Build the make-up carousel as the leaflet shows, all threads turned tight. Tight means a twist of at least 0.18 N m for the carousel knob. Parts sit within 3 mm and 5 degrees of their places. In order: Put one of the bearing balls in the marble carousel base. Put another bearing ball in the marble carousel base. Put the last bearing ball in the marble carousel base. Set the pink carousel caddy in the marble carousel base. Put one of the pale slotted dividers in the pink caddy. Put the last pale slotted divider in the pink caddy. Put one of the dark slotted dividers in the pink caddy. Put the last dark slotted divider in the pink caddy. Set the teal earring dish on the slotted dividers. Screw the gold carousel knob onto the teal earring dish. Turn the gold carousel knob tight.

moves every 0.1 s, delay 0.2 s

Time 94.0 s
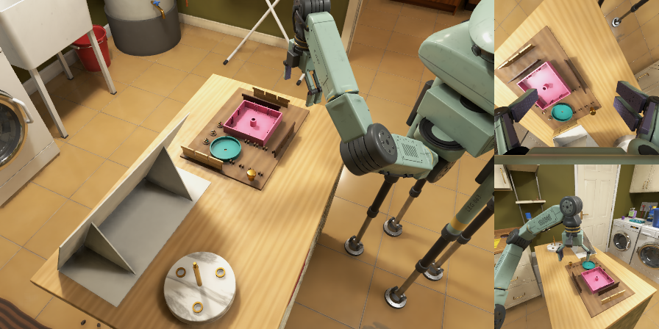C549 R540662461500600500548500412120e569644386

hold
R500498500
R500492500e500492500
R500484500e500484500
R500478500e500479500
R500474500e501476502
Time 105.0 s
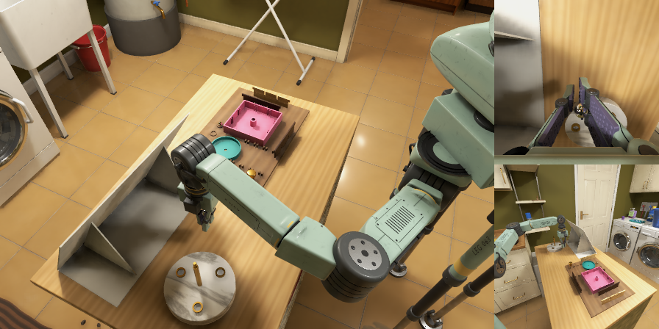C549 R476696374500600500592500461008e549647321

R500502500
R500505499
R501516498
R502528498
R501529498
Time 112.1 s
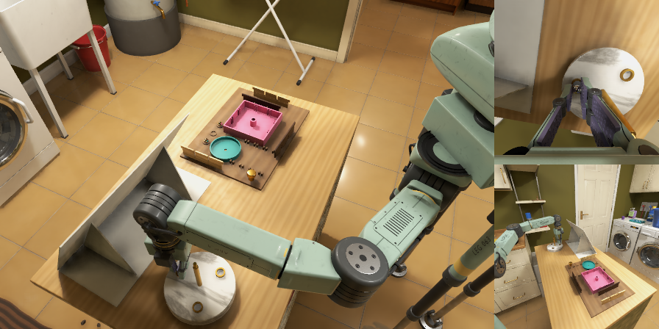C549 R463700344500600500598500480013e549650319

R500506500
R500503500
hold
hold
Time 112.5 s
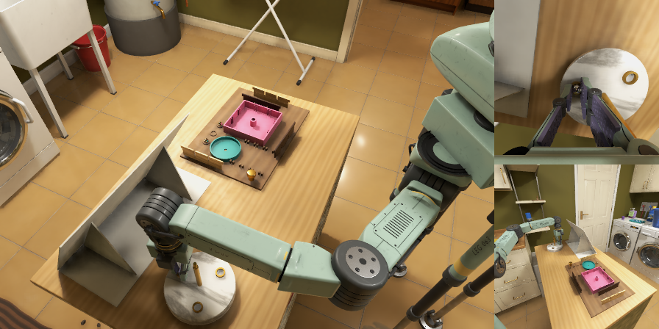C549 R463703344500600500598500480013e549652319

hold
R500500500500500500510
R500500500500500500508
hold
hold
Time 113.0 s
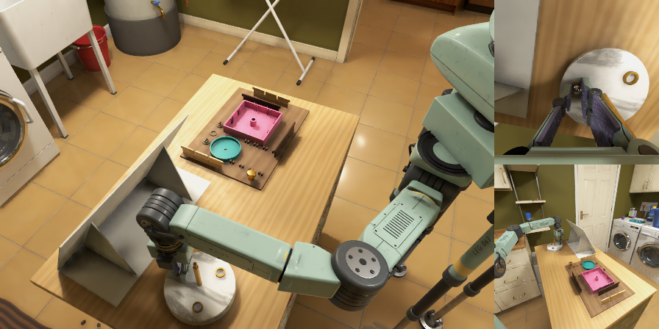C549 R464703344500600500598500480019e549652319

hold
hold
hold
R500493500
R501486502
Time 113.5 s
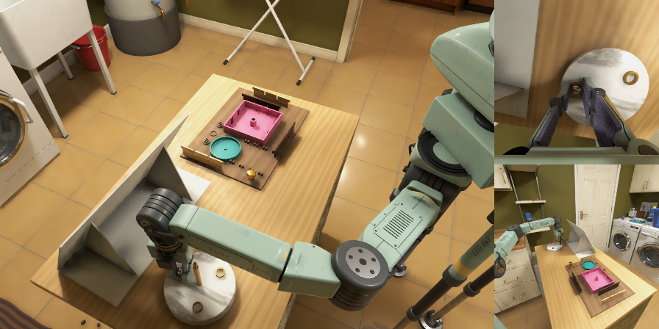C549 R463703344500600500598500480021e549652319

R505485514500495500500
R510489528500490500500
R515493540500487500500
R517496546500485500500
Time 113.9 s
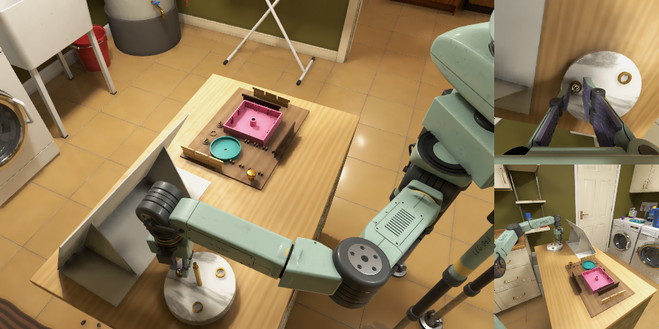C549 R465698348500600500599500485021e550648319

R518499549500483500500
R518499549500483500500
R519499548501483500500
R519499549501483500500
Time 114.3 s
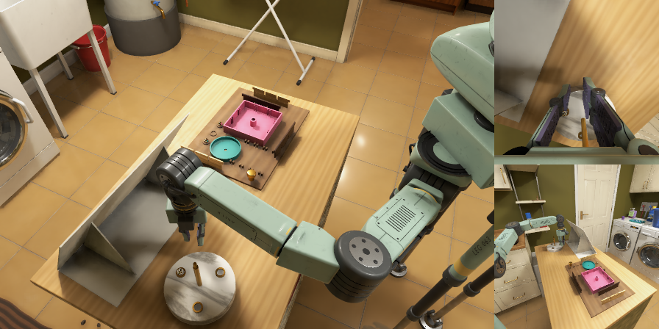C549 R472697369500600499600501509021e548645322

R518499549501483499500
R518498548501484499500
R518498547500484500500
R518499548500483500500
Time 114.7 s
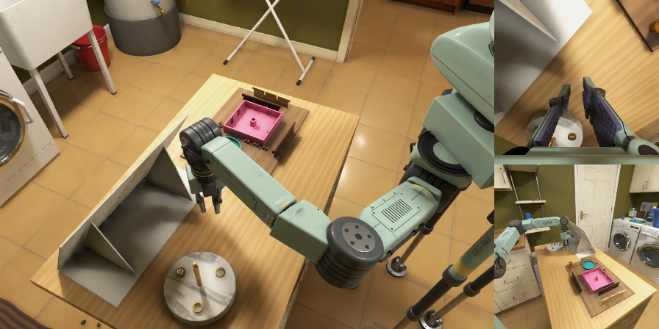C549 R480696390500600500594500534021e544641328

R517499549501483500500
R517499550501483500500
R514498551501483500500
R511498551500483499500
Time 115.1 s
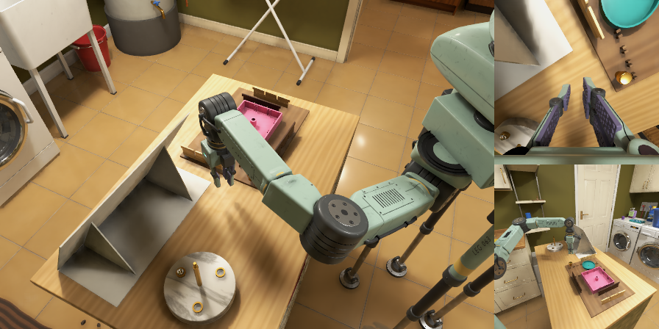C549 R488696412499600500582501557021e538637339

R507499551500482499500e483499538
R504498552501482500500e481510539
R499499551501482501500e483511541
R494499552501482501500
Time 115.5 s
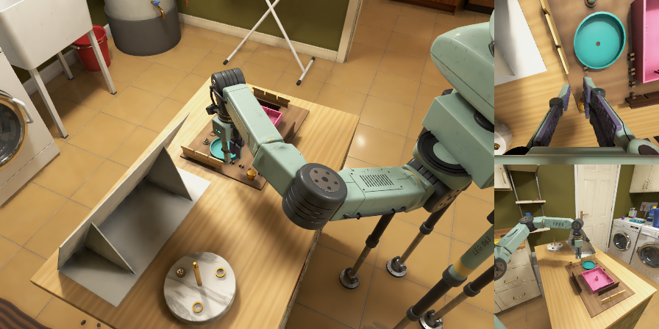C549 R492695432500600499567500574021e532636352

R489498550500483500500
R485498550500483500500
R482499549500483501500
R481499545501484501500
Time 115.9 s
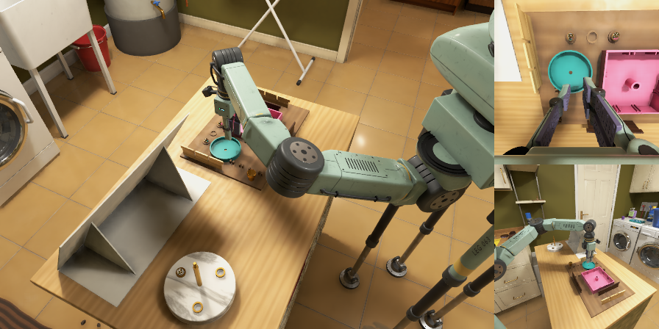C549 R489694457501600499541500591021e525639378

R483500540501486501500
R487503531500489501500
R492507518500494501500
R496510507501498501500
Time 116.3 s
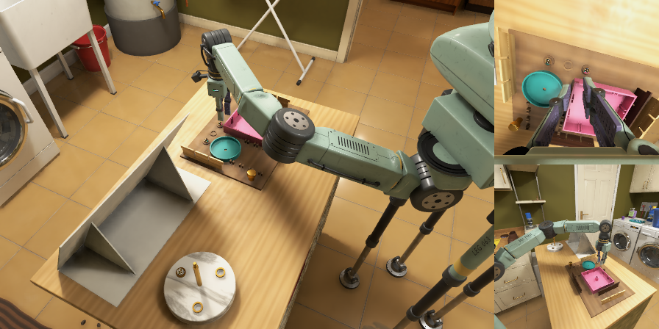C549 R481694476501600499520500598021e526642400

R497507500
hold
hold
hold
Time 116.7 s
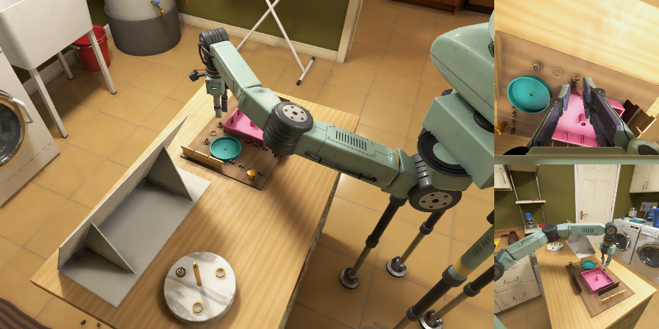C549 R480697479500600500516500599021e526643402

hold
R499507500
R499514500
R499520500
R500521500
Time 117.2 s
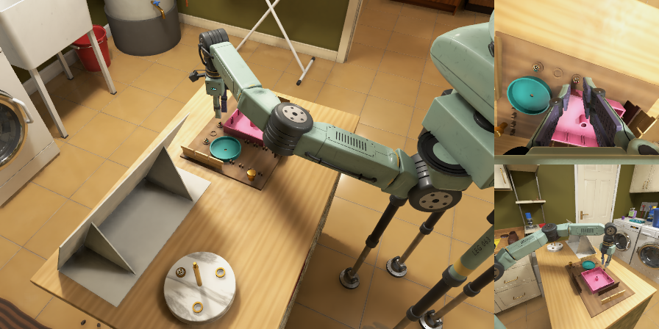C549 R480699479500600500516500599021e525645401

R500516500
R500512500
R500508500
R500506500
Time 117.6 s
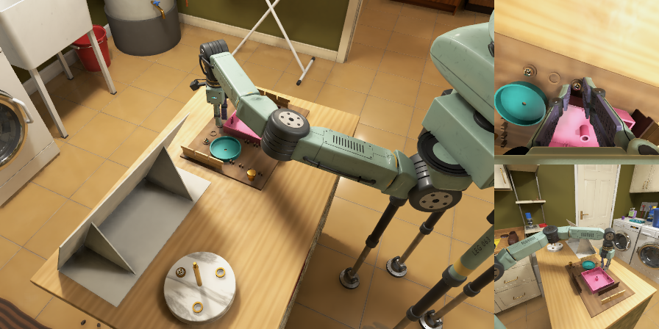C549 R479707479500600500516500599021e524648400

R500503500
hold
hold
R500500500500500500487
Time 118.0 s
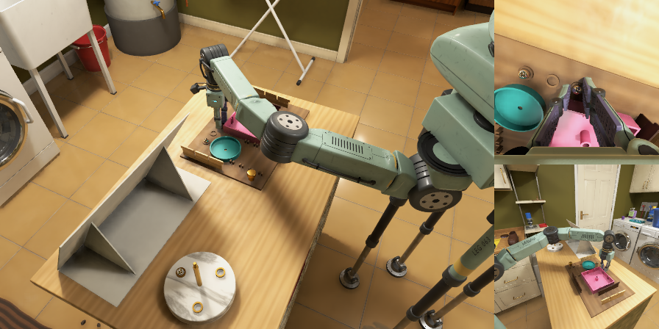C549 R479709479500600500516500599021e524649400

hold
hold
hold
hold
hold
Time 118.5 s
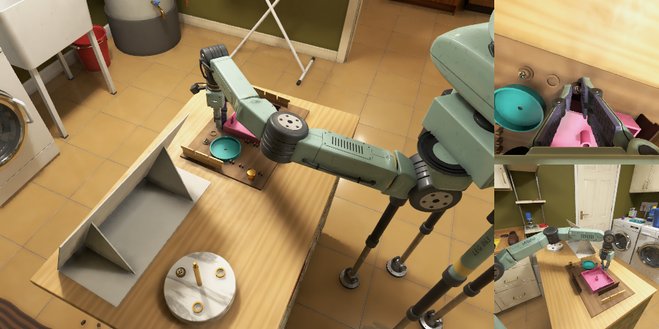C549 R479709479500600500516500599014e524649400

hold
hold
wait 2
R500492500
R500482500
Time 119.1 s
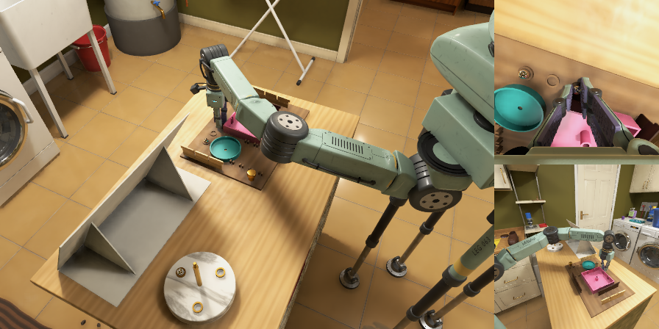C549 R479709479500600500516500599014e524649400

R501470499
R502462496
R504459485
R506461474
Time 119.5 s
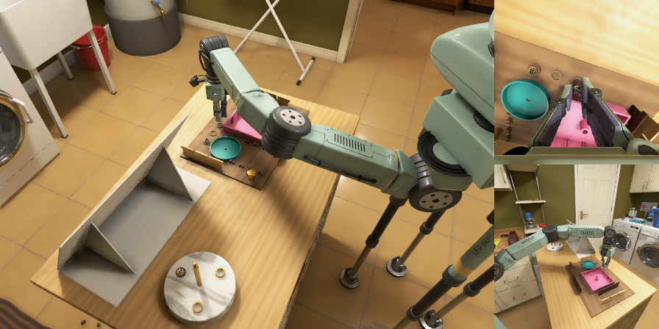C549 R480697478500600500516500599014e525643400

R509472462
R511484455
R512490450
R513493449
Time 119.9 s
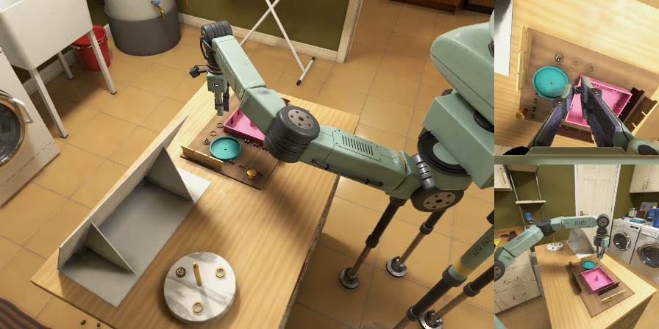C549 R484685463499600500516500599014e527635384

R513494449
R513494450e509501451
R512494450499499499500e509509453
R512495449e513507453
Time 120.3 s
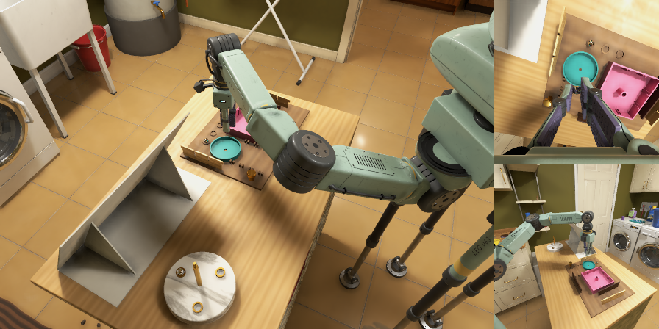C549 R490681441499600501516500599014e531632361

R511494449e518502456
R509493448
R506494448
R503494449
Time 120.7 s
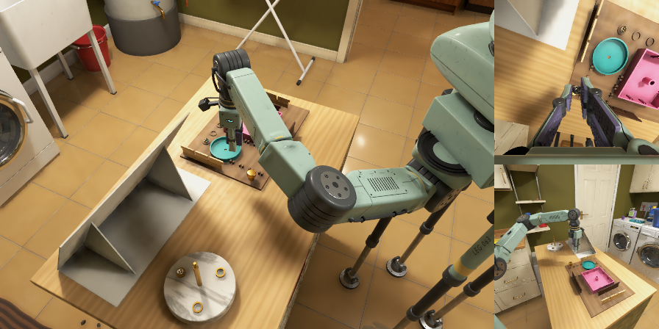C549 R494679422499600500515500599014e536633346

R501494448
R499494448
R496494448e525499473
R493493449e524498477
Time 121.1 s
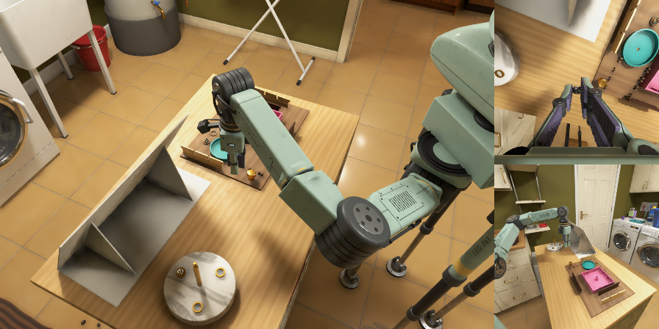C549 R495676396500600500515500599014e549634326

R490493450
R487494450500499500500
R485494450
R485493451
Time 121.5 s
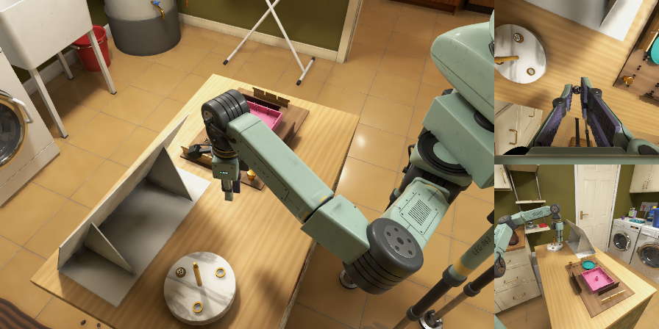C549 R491673374500600501515499599014e558635317

R484493451
R484494451
R484494451
R484495451
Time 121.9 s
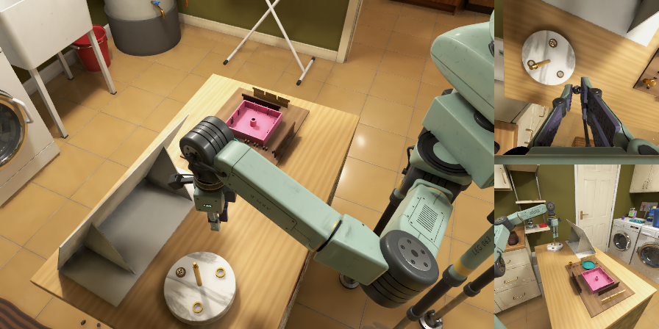C549 R485670352500600501515499599014e562636314

R484498452
R484504454
R487520463
R491536474
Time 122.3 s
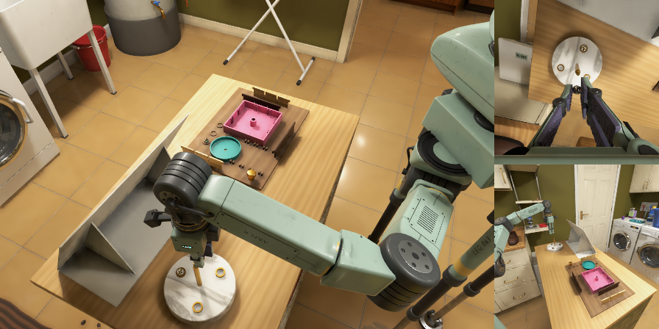C549 R479669333500600501515499599014e562636314

R495546486
R498548496
R500542500
R500534500
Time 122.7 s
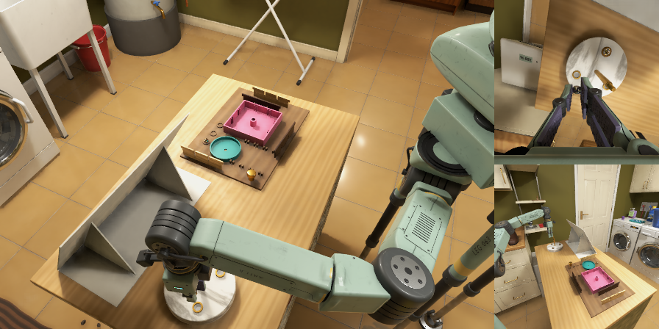C549 R475688324500600500515500599014e562646310

R500525501
R500515501
R500507500
hold
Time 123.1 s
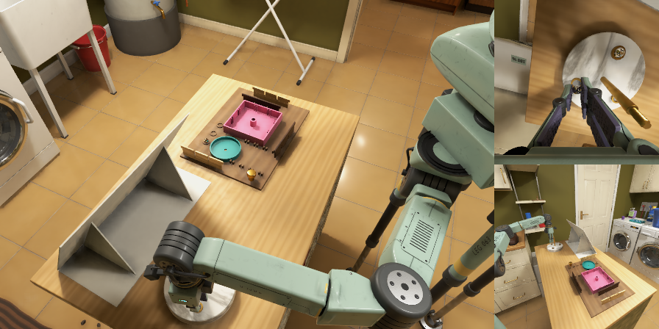C549 R475699324500600500515500599014e563652308

hold
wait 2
R500504500
R500509501
R500510500
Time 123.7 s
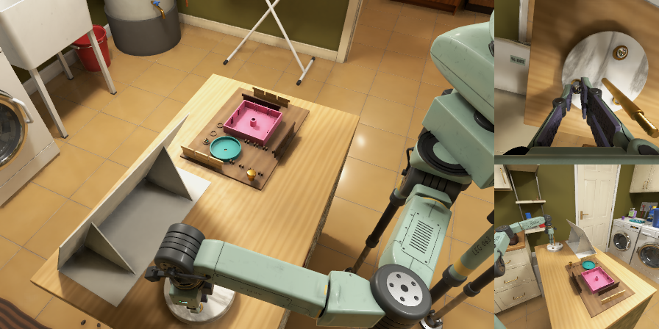C549 R475700324500600500515500599014e563652308

R500506500
R500503500
hold
hold
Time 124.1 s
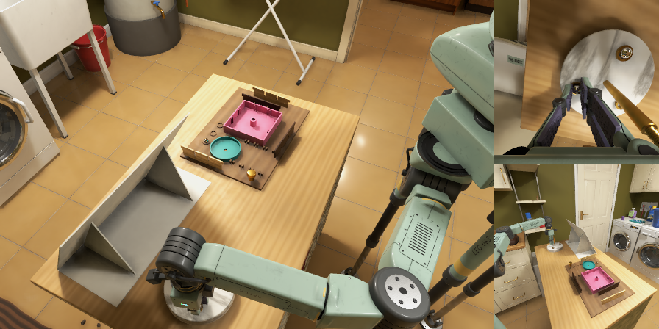C549 R475703324500600500515500599014e563654307

hold
R500500500500500500510
R500500500500500500508
hold
hold
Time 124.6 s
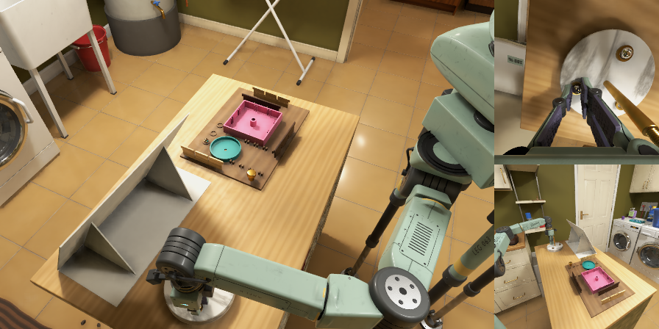C549 R475703324500600500515500599018e563654307

hold
hold
R500492500
R500482500
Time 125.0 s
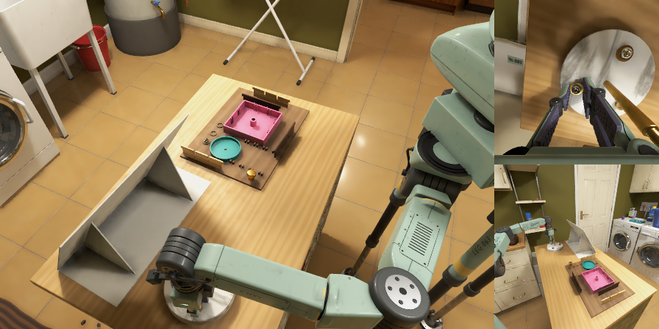C549 R475703324500600500515500599022e563654307

R500470500
R500462500
R500454500
R501449503
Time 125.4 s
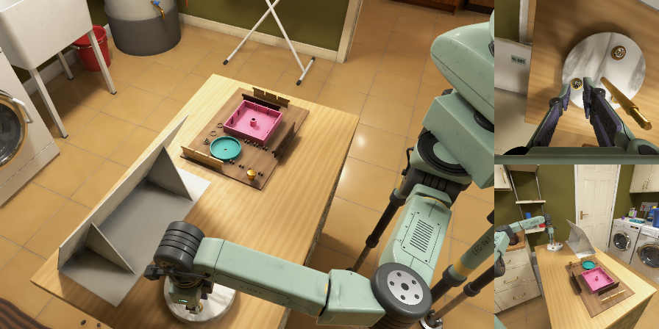C549 R475694324500600500515500599022e563648309

R504450511
R508458521
R513476534
R517493544e503497499
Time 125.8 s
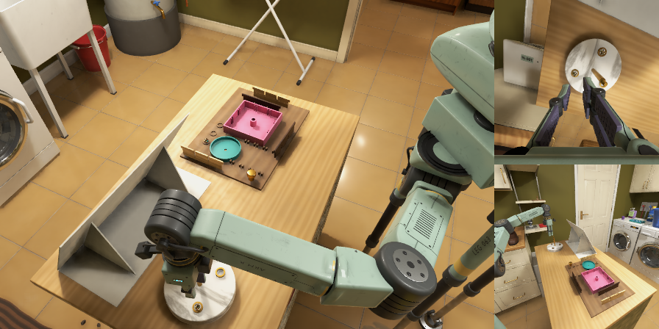C549 R477672327500600501515500599022e562637313

R518504548
R518509550
R519510550
R519510550500499499500
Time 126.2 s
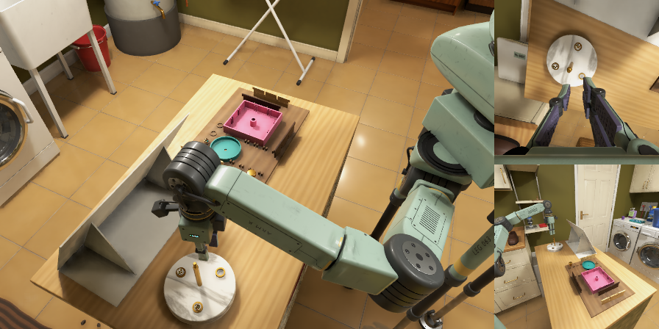C549 R484669346500600500515500599022e563636313

R519510551
R519510550
R519510549
R519510550
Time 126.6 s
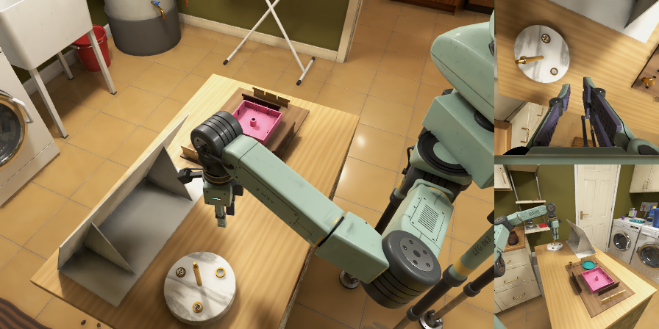C549 R492674368500600499514501599022e561635316

R518510549
R518510550501500500500
R515510551
R510510551
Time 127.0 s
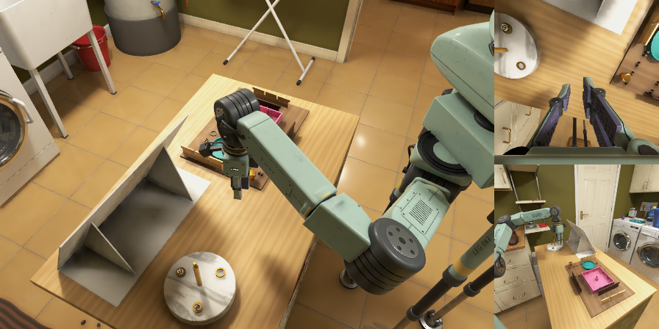C549 R500678390500600499514501599022e554633322

R505511552
R499511553
R491511550e472504538
R484511548501499500500e473507540
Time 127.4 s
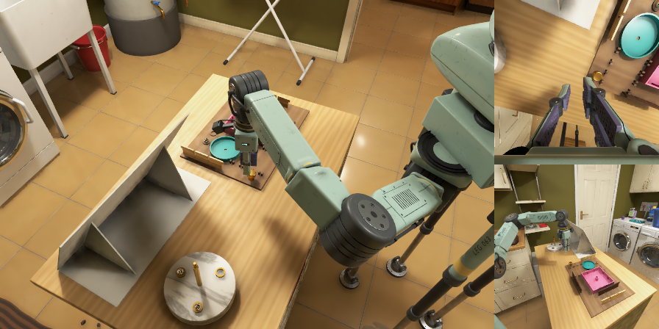C549 R503683413500600499514501599022e543631335

R476511545e475508542
R470510543
R465510540
R461510537
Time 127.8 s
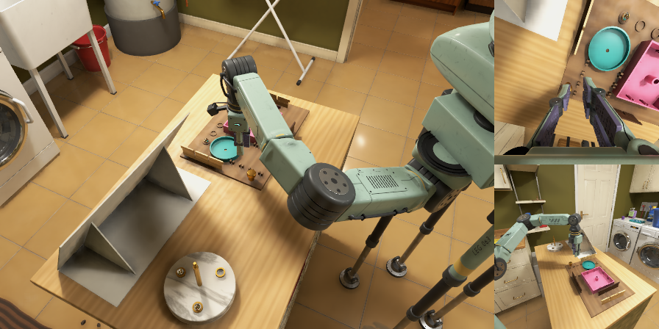C549 R495687433501600500513500599022e532634355

R461509535
R462509534
R467510529
R473510523
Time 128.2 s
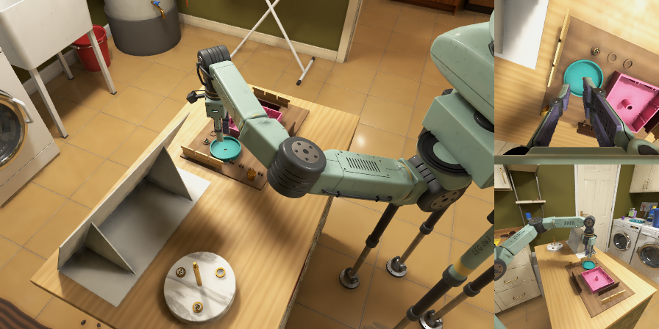C549 R479691450502600500513500599022e525639376

R483511513500500502500
R492511504
R497508500
hold
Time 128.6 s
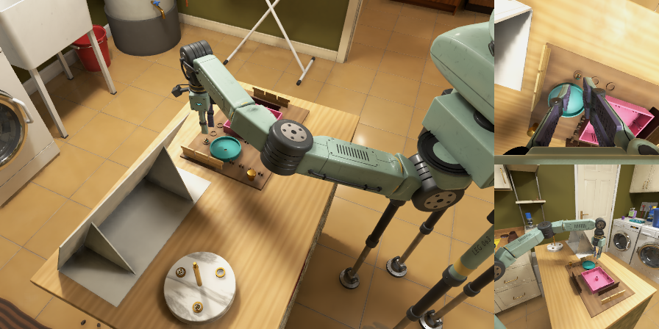C549 R470696459501600499513500599022e524643387

hold
hold
hold
R499507501
R499514502
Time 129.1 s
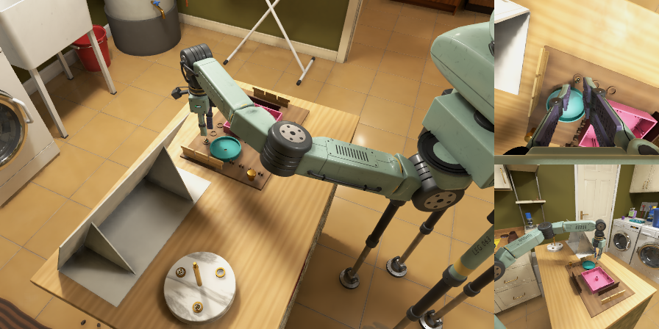C549 R469697458500600500513500599022e524644386

R499520502
R500520501
R500516500
R500512499
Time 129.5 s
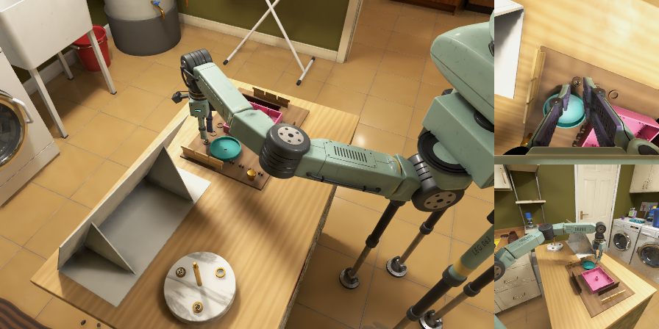C549 R469704459500600500513500599022e523647386

R500509500
R500507500
hold
hold
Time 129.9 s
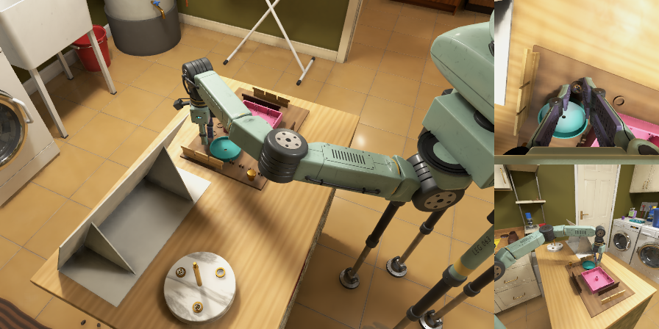C549 R469709459500600500513500599022e522649386

R500500500500500500487
hold
hold
hold
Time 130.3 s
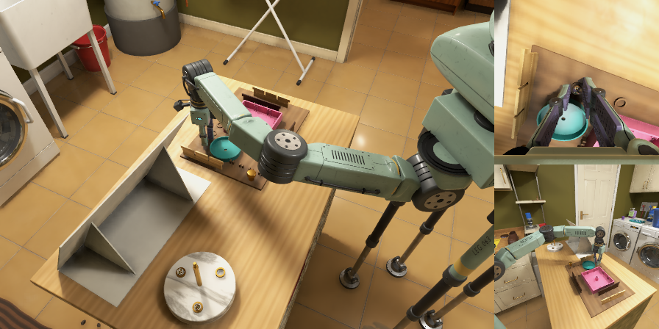C549 R469709459500600500513500599019e522649386

hold
hold
hold
hold
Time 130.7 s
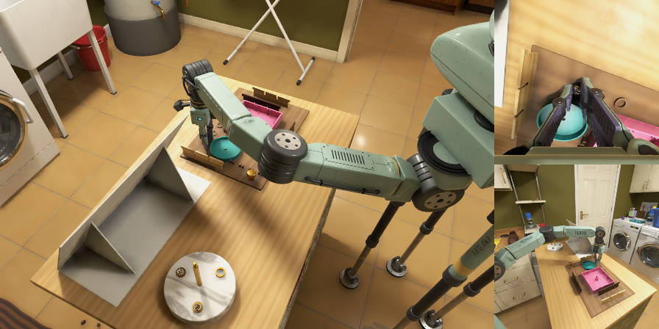C549 R469709459500600500513500599014e522649386

R500492500
R501483499
R505473495
R510469488
R520474477
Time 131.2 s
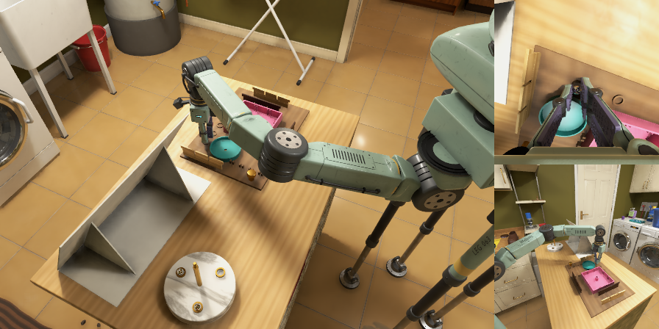C549 R470704459500600500513500599014e523646385

R528485467
R531494461
R530499459
R526501456
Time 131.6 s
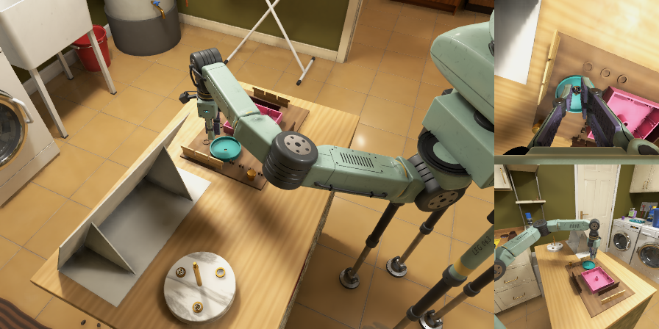C549 R479695447498600500513500599014e526639367

R522501455
R518501452
R514501450
R509501448
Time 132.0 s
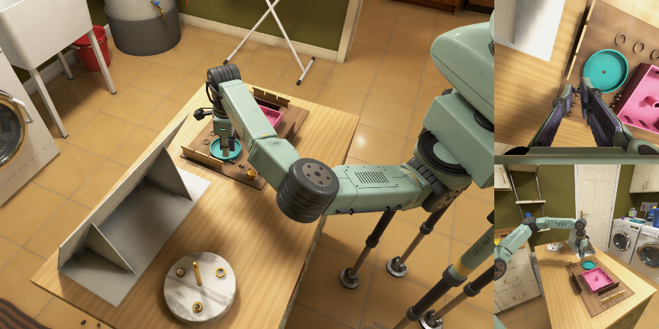C549 R490695428499600500513500599014e534636346

R504501449500501499500e523506461
R500501449e523508464
R498501449
R496501449
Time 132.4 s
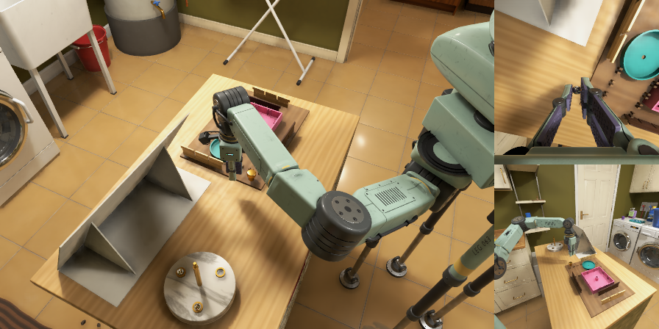C549 R493695406499600501514500599014e545638329

R494501450
R493501449
R494501450
R494501449
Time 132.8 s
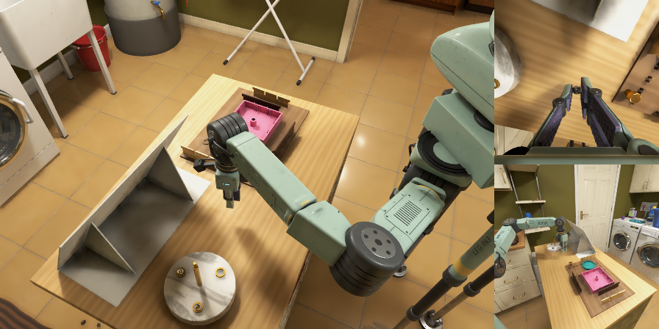C549 R492696384500600501514499599014e555640317

R493501449
R494501450
R494501452
R495502459
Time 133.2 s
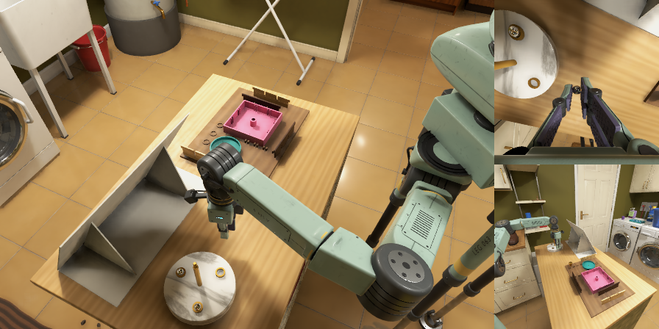C549 R489696364500600500514500599014e562642311

R496504469
R498507481
R499509494
R500507499
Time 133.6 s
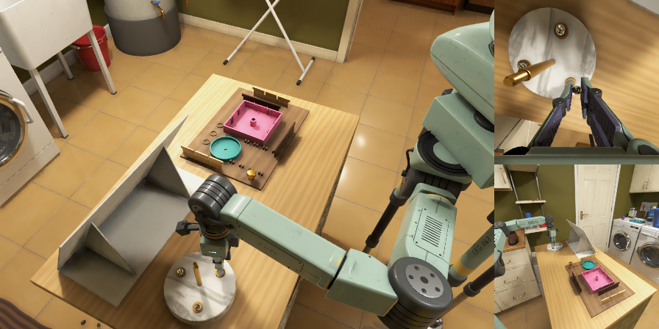C549 R487697345500600500514500599014e569645306

hold
hold
hold
hold
